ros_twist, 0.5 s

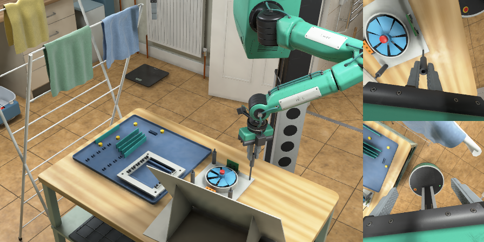R 500 -39 1297, 0 0 -100, 0 -100 0, 110. L 164 544 981, 0 0 -100, -96 -28 0, 15. Base. Camera 503 1781 2018, -5 -82 -58, -100 6 1

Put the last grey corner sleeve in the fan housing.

right_twist: {linear: {x: 0.000, y: 0.000, z: 0.000}, angular: {x: 0.00, y: 0.00, z: 0.00}}
right_gripper: {position: 0.110}
left_twist: {linear: {x: 0.000, y: 0.000, z: -0.008}, angular: {x: 0.00, y: 0.00, z: 0.00}}
left_gripper: {position: 0.008}
cmd_vel: {linear: {x: 0.000, y: 0.000}, angular: {z: 0.000}}
